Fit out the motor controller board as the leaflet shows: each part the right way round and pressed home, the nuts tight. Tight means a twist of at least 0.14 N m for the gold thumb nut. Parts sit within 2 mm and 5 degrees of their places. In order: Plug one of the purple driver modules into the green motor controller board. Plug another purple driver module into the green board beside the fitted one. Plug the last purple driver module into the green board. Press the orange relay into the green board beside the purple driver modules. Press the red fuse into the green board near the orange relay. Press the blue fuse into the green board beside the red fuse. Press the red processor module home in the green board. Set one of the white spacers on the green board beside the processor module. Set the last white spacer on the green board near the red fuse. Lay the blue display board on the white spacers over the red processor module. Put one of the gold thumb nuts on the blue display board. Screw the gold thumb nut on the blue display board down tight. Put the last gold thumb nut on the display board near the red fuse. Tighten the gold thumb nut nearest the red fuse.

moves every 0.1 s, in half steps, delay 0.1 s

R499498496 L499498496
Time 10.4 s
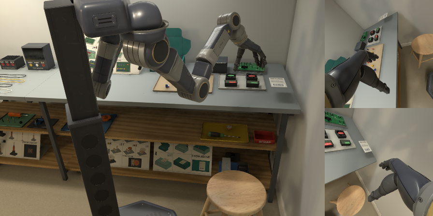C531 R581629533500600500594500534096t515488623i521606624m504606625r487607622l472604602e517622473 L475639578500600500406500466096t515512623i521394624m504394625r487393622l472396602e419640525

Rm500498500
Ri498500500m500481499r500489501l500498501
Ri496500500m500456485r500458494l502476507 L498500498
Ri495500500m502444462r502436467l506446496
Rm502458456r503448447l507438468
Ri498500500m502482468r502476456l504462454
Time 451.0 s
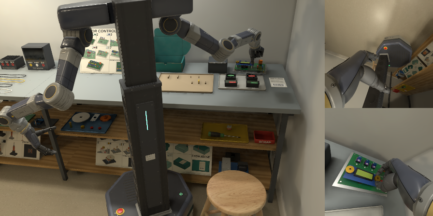C531 R629678669500600503552498586006t511533624i518563626m507545570r490542561l479541556e565628588 L353707525577538552507415552096t515512623i521394624m504394625r487393622l472396602e386635496

Rt504499500i499500500
Rt503496500i499503500
Rt501495500i498504500
Rt497496499i501503499
Rt491499500i507501500
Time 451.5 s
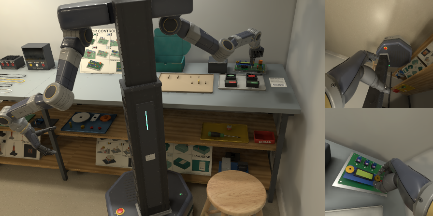C531 R629678669500600503552498586011t517530624i515566626m507545570r490542561l479541556e565628588 L353707525577538552507415552096t515512623i521394624m504394625r487393622l472396602e386635496

Rt486504500i512497500
Rt486507500i513494500
Rt493508499i507492499
Rt502510499i500490498
Rt508512499i494487497
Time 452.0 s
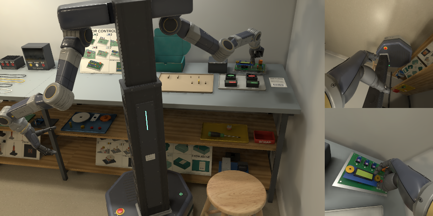C531 R629678669500600503552497586005t501534624i529563626m507545570r490542561l479541556e565628588 L353707525577538552507415552096t515512623i521394624m504394625r487393622l472396602e386635496

Rt509512498i493486496
Rt510507499i495491497
hold
Rt511507498i495491496
Rt512508497i495491496
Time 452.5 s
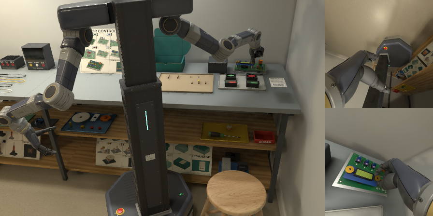C531 R629678669500600503552497586000t504537624i526559625m507545570r490542561l479541556e565628588 L353707525577538552507415552096t515512623i521394624m504394625r487393622l472396602e386635496

Rt512509497i494491496
Rt513510496i495490496
Ri496489496
Rt510512496
Rt508513496
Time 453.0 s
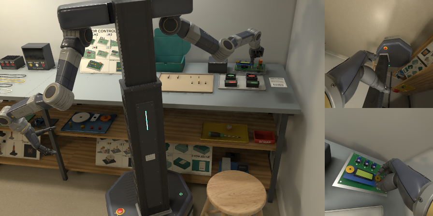C531 R629678669500600503552498586006t512533624i518563625m507545570r490542561l479541556e565628588 L353707525577538552507415552096t515512623i521394624m504394625r487393622l472396602e386635496

Rt503498500i498502500
Rt502495500i498505500
Rt500495500i499504500
Rt494497500i505502500
Rt488502500i511498500
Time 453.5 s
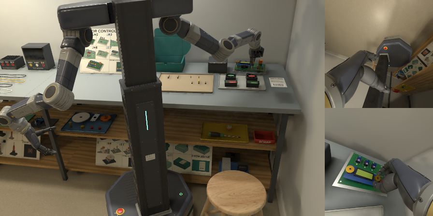C531 R629678669500600503552498586012t517529624i515567625m507545570r490542561l479541556e565628588 L353707525577538552507415552096t515512623i521394624m504394625r487393622l472396602e386635496

Rt485506500i513494500
Rt490508500i510493500
Rt498509499i502492499
Rt506511498i496489497
Rt510512498i493486496
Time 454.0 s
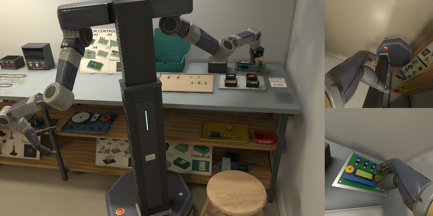C531 R629678669501600503552497586003t502535624i530562626m507545570r490542561l479541556e565628588 L353707525577538552507415552096t515512623i521394624m504394625r487393622l472396602e386635496

Rt510507499i495490497
Rt510507499
Rt510507498i495491496
Rt511508497i495491496
Rt512508497i494491496
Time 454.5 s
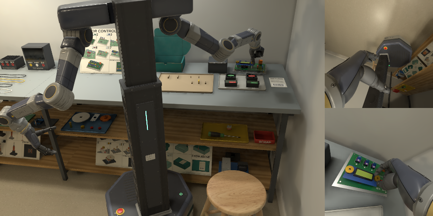C531 R629678669500600503552497586001t505537624i525560626m507545570r490542561l479541556e565628588 L353707525577538552507415552096t515512623i521394624m504394625r487393622l472396602e386635496

Rt512509497i495490496
Rt512511496i495489496
Rt511512496
hold
Rt504499500i499501500
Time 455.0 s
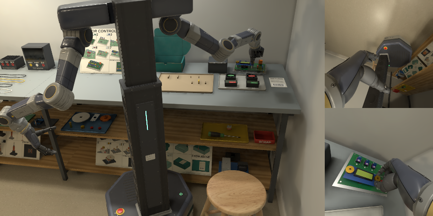C531 R629678669500600503552498586006t514533624i516563625m507545570r490542561l479541556e565628588 L353707525577538552507415552096t515512623i521394624m504394625r487393622l472396602e386635496

Rt502496500i499504500
Rt501495500i499504500
Rt496497500i502503500
Rt490500500i509500500
Rt486504500i513496500
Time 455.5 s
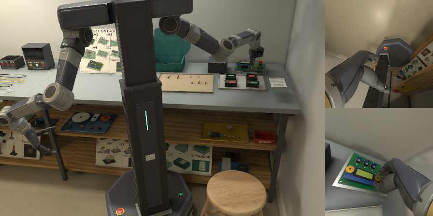C531 R629678669500600503552498586013t515528624i516567626m507545570r490542561l479541556e565628588 L353707525577538552507415552096t515512623i521394624m504394625r487393622l472396602e386635496

Rt487507500i512493500
Rt494508499i505492499
Rt503511499i498490498
Rt509513498i493486496
Rt511508499i494488497
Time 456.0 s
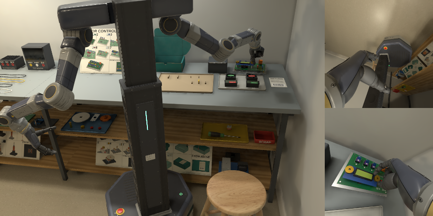C531 R629678669500600503552497586000t503537624i528559625m507545570r490542561l479541556e565628588 L353707525577538552507415552096t515512623i521394624m504394625r487393622l472396602e386635496

Rt510507499i495491497
Rt511507498
Ri495491496
Rt512508497i495491496
Ri495490496
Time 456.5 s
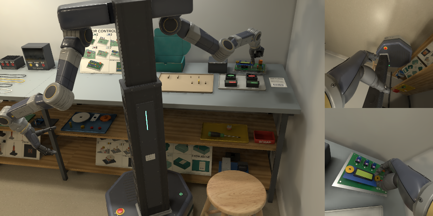C531 R629678669500600503552497586002t506536624i524560626m507545570r490542561l479541556e565628588 L353707525577538552507415552096t515512623i521394624m504394625r487393622l472396602e386635496

Rt512510496i495489496
Rt511512496i496488496
hold
Rt505500500i498500500
Rt503497500i499503500
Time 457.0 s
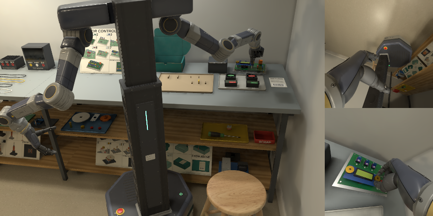C531 R629678669500600503552497586007t515532624i516563626m507545570r490542561l479541556e565628588 L353707525577538552507415552096t515512623i521394624m504394625r487393622l472396602e386635496

Rt502495500i499504500
Rt499496499i501503499
Rt492498499i506501499
Rt487503500i512498500
Rt485506500i513494500
